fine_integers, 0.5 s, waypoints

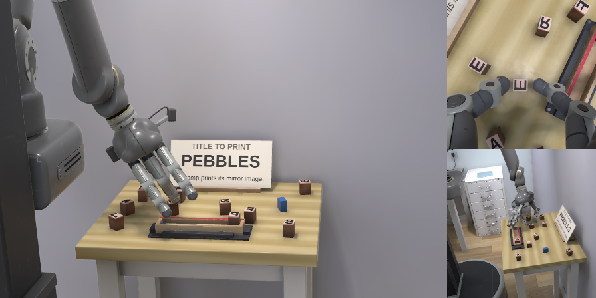R 536 -136 53, 16 -45 -88, -91 -41 4, 33, tips 0 -29 176, 30 126 155, 0 27 179, -30 126 155. Camera -920 -499 587, 95 16 -29, 16 -99 -3
53599,-13576,5331,23474,-15004,5533,3280,0,-2892,17580,3034,12588,15533,0,2719,17860,-3034,12587,15534

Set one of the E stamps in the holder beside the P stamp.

53616,-13539,3483,23487,-14989,5547,3290,0,-2944,17600,3034,12601,15521,0,2725,17867,-3034,12601,15521
